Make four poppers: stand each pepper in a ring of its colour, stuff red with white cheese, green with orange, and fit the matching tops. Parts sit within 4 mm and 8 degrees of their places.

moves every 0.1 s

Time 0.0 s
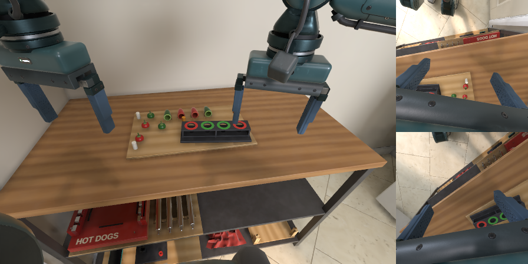C540 R534554321500600500403500526110e596511280 L448548313500600501403500525110e386496272

hold
B501498501
B505495502
B510489505
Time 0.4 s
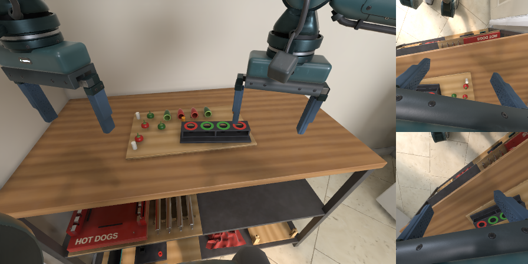C540 R534554321500600501403500526110e596511280 L448548313500600501403500525110e386496272

B515483508
B519478510
B523473512
B527470514
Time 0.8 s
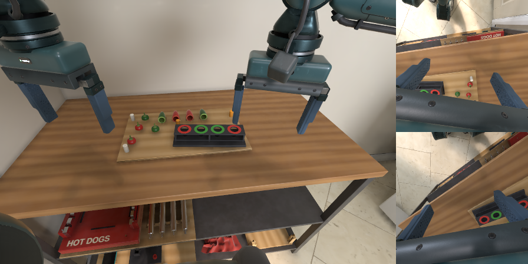C540 R534554321500600501403500526110e594511279 L448548313500600501403500525110e384496272

B530467516
B531465517
B532463517
B533462517
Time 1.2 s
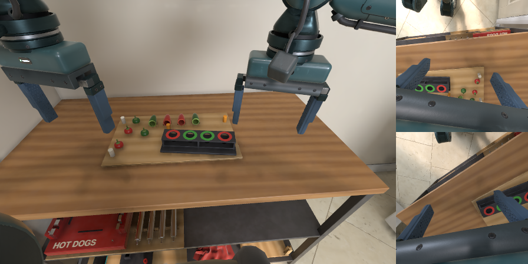C540 R534554321500600501403500526110e594511279 L448548313500600501403500525110e384496271

B533463517
B532465517
B529467515
B527469514
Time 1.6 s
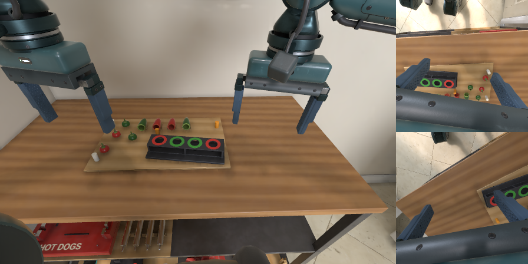C540 R534554321500600500403500526110e594511279 L448548313500600501403500525110e384496271

B523473512
B520478511
B515483508
B510488506
